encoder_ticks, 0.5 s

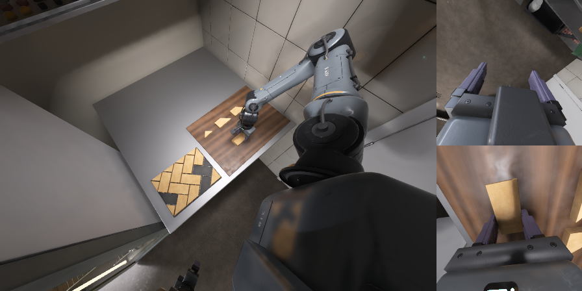R joints 51 89 -104 111 -39 -18 -144, 225 -483 45, 0 0 -100, 93 -37 0, 51. L joints -46 1 -4 129 17 -83 -13, 170 250 37, 0 0 -100, 0 -100 0, 94. Torso joints 613. Base. Head -64 67. Camera 185 -52 842, 17 -35 -92, -90 -43 0
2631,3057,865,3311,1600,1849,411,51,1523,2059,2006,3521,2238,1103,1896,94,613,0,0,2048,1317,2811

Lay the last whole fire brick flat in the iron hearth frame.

2711,3020,873,3408,1479,1788,657,42,1523,2060,2006,3522,2238,1102,1896,94,613,0,0,2048,1318,2811
